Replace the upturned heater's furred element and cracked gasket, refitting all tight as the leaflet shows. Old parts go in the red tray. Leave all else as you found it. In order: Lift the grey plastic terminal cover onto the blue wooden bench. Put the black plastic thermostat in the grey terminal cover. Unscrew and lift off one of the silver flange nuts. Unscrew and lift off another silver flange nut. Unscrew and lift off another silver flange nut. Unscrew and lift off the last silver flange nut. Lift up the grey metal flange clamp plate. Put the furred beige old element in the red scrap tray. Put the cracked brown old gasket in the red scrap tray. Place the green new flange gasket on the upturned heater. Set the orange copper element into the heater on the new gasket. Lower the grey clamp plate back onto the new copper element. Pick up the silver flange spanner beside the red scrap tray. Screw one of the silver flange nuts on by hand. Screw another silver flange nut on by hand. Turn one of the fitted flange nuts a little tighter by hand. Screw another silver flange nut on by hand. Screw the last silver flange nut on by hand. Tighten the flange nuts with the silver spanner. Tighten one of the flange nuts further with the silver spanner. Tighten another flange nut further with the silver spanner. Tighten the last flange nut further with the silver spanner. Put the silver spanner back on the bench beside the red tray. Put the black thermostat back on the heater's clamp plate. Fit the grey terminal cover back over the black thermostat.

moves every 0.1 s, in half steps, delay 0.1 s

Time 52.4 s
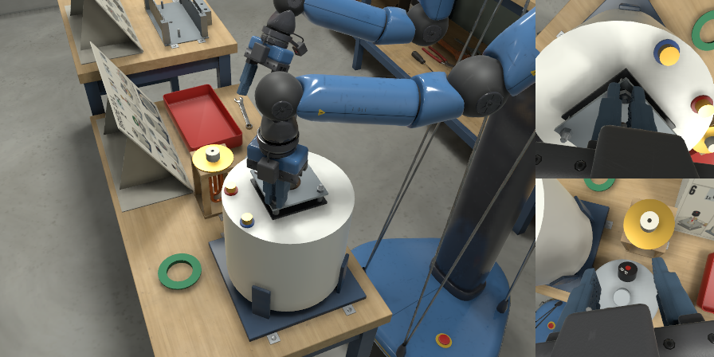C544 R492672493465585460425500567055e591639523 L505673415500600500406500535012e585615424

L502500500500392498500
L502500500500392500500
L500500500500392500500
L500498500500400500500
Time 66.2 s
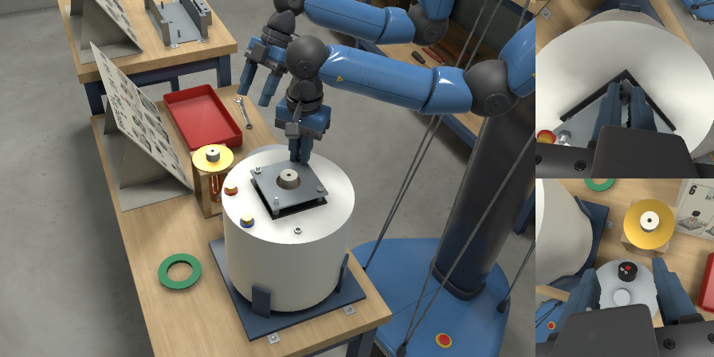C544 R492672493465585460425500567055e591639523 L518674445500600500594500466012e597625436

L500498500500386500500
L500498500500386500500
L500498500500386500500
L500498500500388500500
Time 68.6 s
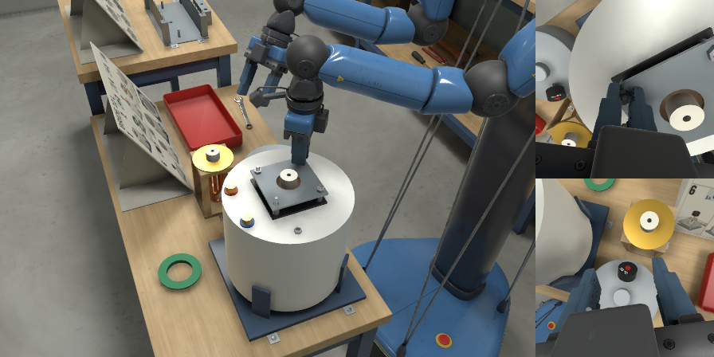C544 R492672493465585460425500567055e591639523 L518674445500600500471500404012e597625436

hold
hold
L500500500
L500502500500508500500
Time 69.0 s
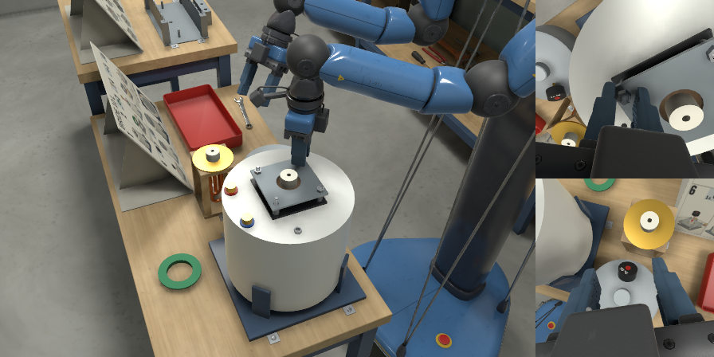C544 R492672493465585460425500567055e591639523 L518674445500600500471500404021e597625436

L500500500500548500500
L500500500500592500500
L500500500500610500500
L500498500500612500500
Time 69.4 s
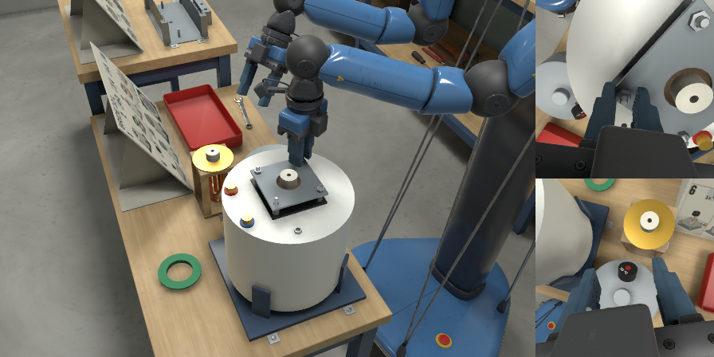C544 R492672493465585460425500567055e591639523 L518674445500600500430500428021e597625436

L500498500500612500500
L500500500500612500500
L502500500500614500500
L502500500500614500500
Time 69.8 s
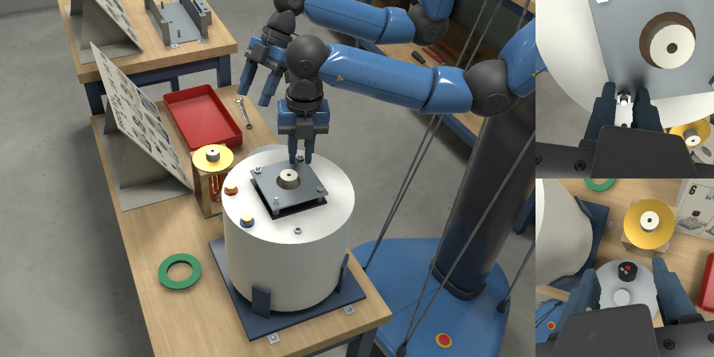C544 R492672493465585460425500567055e591639523 L518674445500600500400500507021e597625436

L500500500500612500500
L500500500500612500500
L500498500500612500500
L500498500500612500500
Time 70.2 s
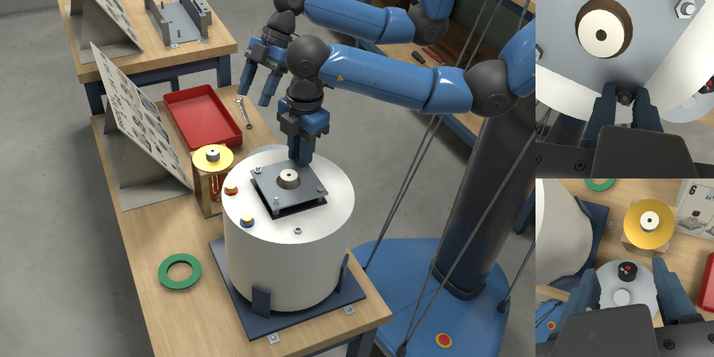C544 R492672493465585460425500567055e591639523 L518674445500600500441500581021e597625436

L500500500500614500500
L500500500500614500500
L502500500500612500500
L500498500500612500500
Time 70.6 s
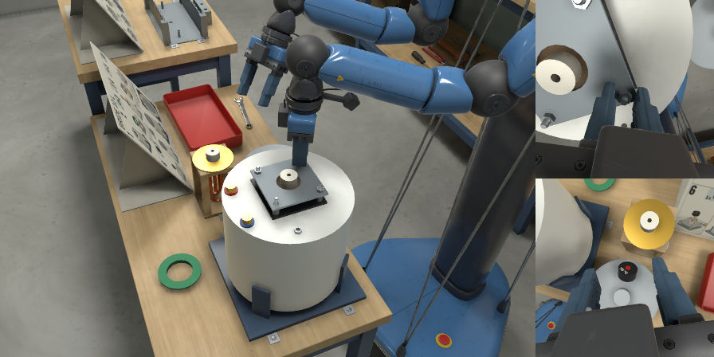C544 R492672493465585460425500567055e591639523 L518674445500600500525500597021e597625436

L500498500500612500500
L500500500500612500500
L502500500500612500500
L500500500500614500500
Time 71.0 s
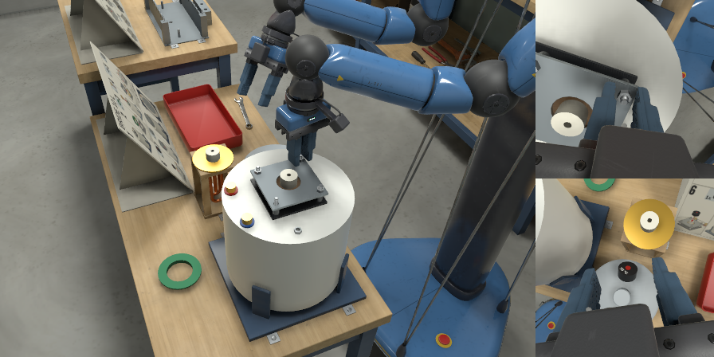C544 R492672493465585460425500567055e591639523 L518674445500600500590500544021e597625436

L500500500500612500500
L500498500500612500500
L500498500500612500500
L500500500500606500479
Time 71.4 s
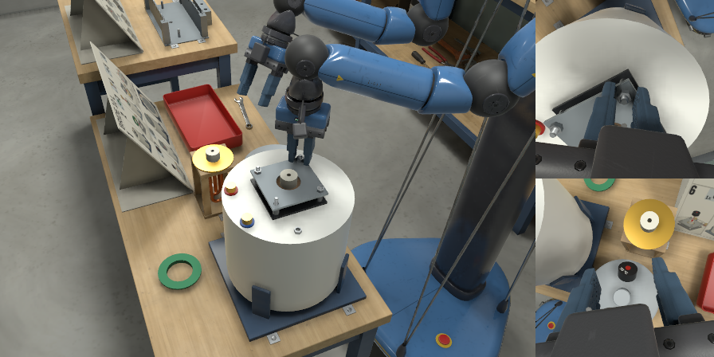C544 R492672493465585460425500567055e591639523 L518674445500600500591500459021e597624436

L502500500500566500500
L502500500500522500500
hold
L500500500500500500500
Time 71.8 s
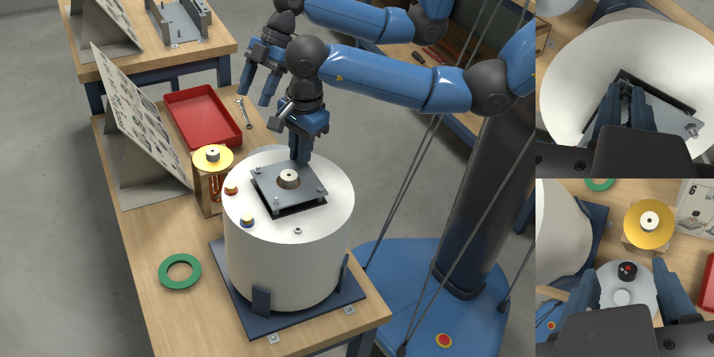C544 R492672493465585460425500567055e591639523 L518674445500600500568500427012e597624436

hold
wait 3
L502500500500452500500
L502500500500402500500
L500500500500388500500
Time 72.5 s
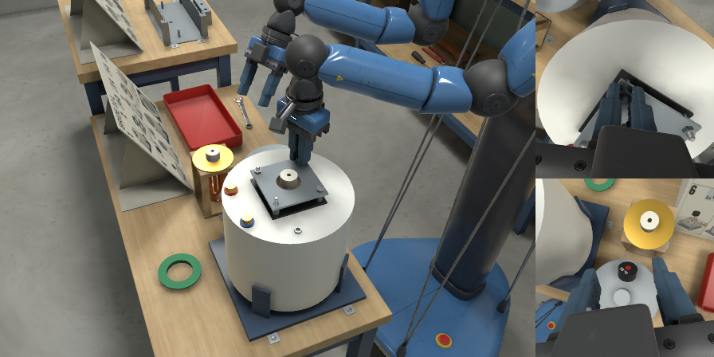C544 R492672493465585460425500567055e591639523 L518674445500600500578500438012e597624436

L500500500500388500500
L500500500500388500500
L500500500500388500500
L500500500500386500500
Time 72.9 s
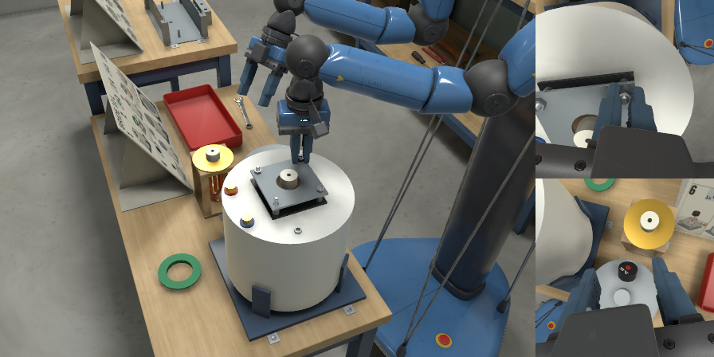C544 R492672493465585460425500567055e591639523 L518674445500600500598500519012e597625436

L500500500500388500500
L500500500500388500500
L500500500500386498500
L500500500500386498500
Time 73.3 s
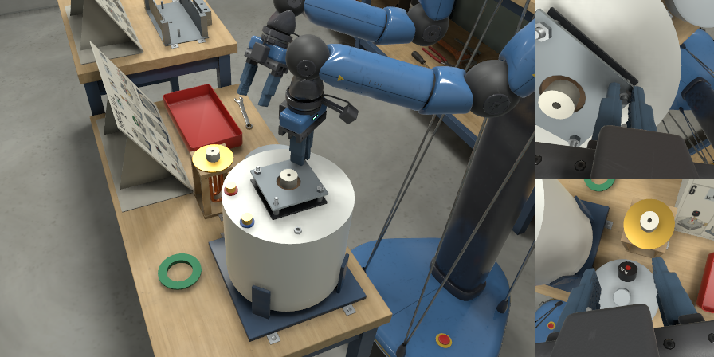C544 R492672493465585460425500567055e591639523 L518674445500600500548500588012e597625436

L500500500500388500500
L500500500500388500500
L500500500500388500500
L500500500500386500500
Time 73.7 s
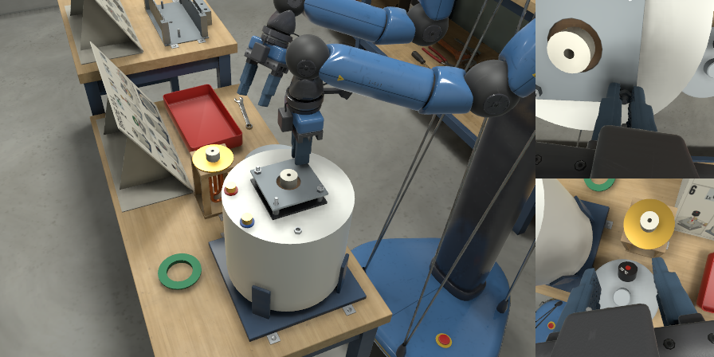C544 R492672493465585460425500567055e591639523 L518674445500600500464500593012e597625436

L500500500500386498500
L500500498500388498500
L500500498500388500500
L500500498498386500500
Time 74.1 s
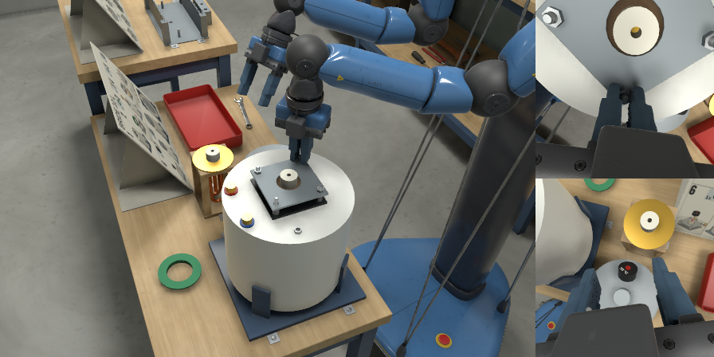C544 R492672493465585460425500567055e591639523 L518674445500600500405500532012e597625436

L500500500498386498500
L500500500500388500500
L500500500500388500500
L500500498500388500500
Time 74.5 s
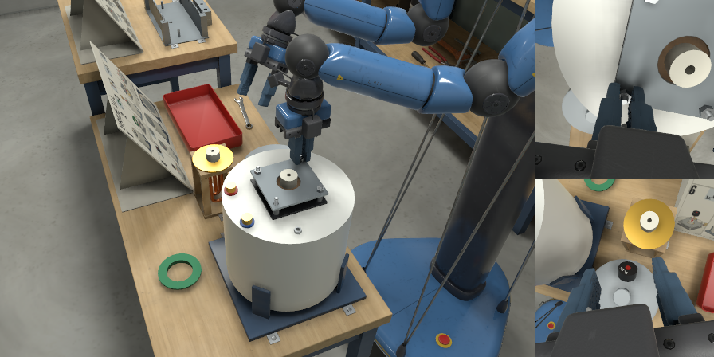C544 R492672493465585460425500567055e591639523 L518674445500600500415500448012e597625436

L500500498500396500500
L502500500500434500500
L502500500500478500510
L502500500500498498509
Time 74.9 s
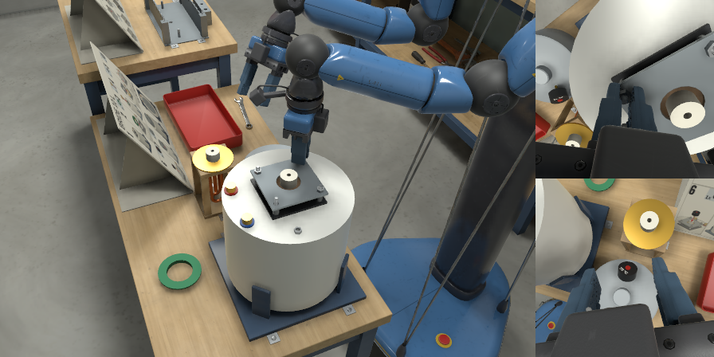C544 R492672493465585460425500567055e591639523 L518674445500600500470500405012e597625436

hold
L500500500500500500500
hold
hold
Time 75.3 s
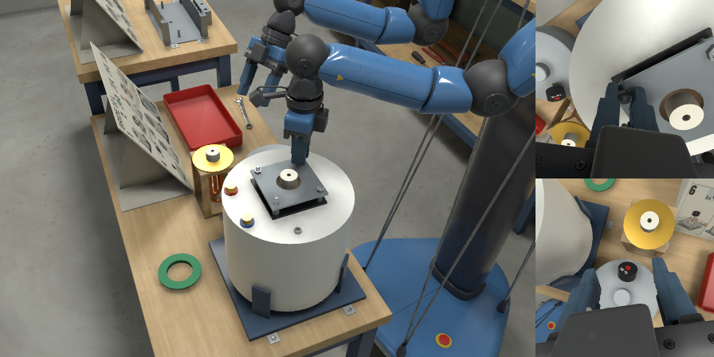C544 R492672493465585460425500567055e591639523 L518674445500600500471500404021e597625436

L500498500500508500500
L500498500500548500500
L500500500500592500500
L502500500500610500500
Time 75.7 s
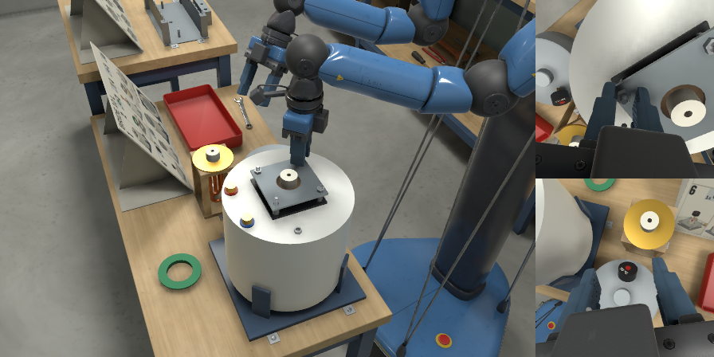C544 R492672493465585460425500567055e591639523 L518674445500600500456500410021e597624436

L502498500500612500500
L500500500500612500500
L500500500500614500500
L500500500500614500500
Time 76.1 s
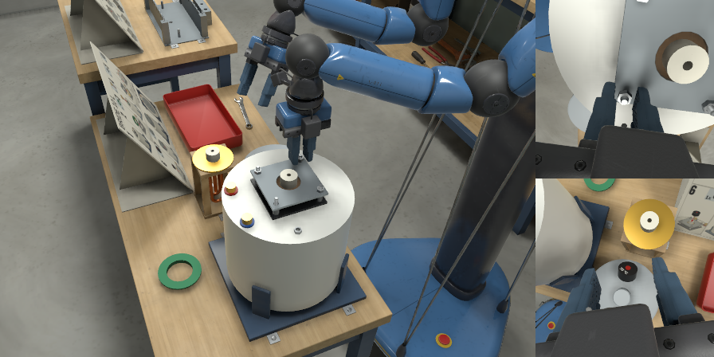C544 R492672493465585460425500567055e591639523 L518674445500600500403500475021e597625436

L500500500502612500500
L500500500500612500500
L500498500500612500500
L502498500500612500500
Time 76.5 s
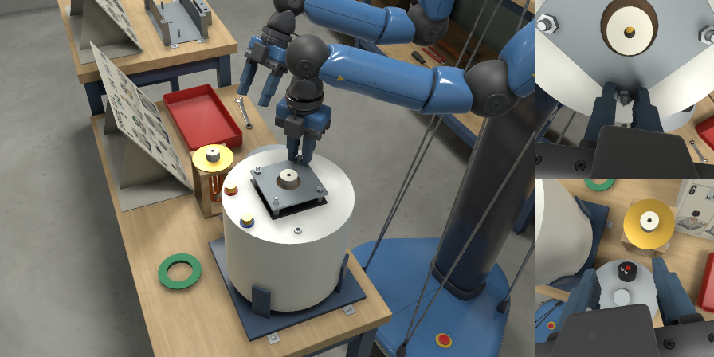C544 R492672493465585460425500567055e591639523 L518674445500600500419500558021e597625436

L500500500500612500500
L500500500500612500500
L500498500500614500500
L500500500500614500500
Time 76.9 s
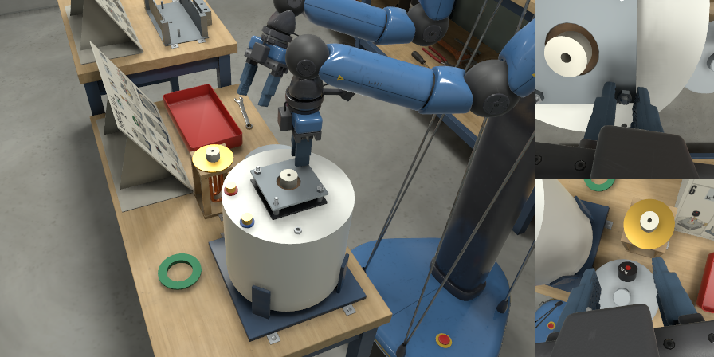C544 R492672493465585460425500567055e591639523 L518674445500600500492500600021e597625436

L500500500500612500500
L500500500500612500500
L502498500500612500500
L502498500500612500500
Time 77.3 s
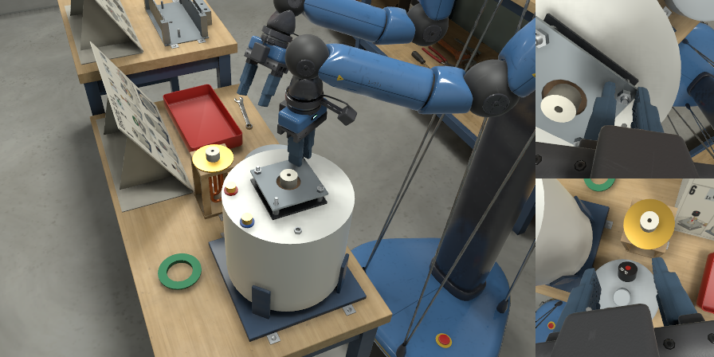C544 R492672493465585460425500567055e591639523 L518674445500600500571500570021e597625436

L500500500500612500500
L500500500500612500500
L500500500500612500500
L500500500500614500500
